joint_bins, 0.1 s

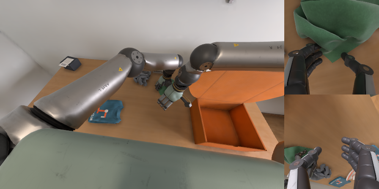R joints 104 37 -103 129 -72 6 47, 401 -102 990, 0 14 -99, -71 69 10, 50, tips 0 -35 145, 23 33 147, 0 33 147, -23 33 147. L joints 90 -22 -131 41 -61 28 -134, 595 -99 850, 1 1 -100, -42 -91 -1, 46, tips 0 33 145, 23 -31 147, 0 -31 147, -23 -31 147. Torso joints 767. Base. Head 7 57. Camera 125 7 1480, 53 7 -84, 13 -99 0

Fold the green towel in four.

128 128 128 128 128 128 128 101 128 128 128 128 128 128 128 128 128 128 128 128 127 127 128 128 129 125 129 92 128 128 128 128 128 128 128 128 128 128 128 128 128 128 128 128 128 128
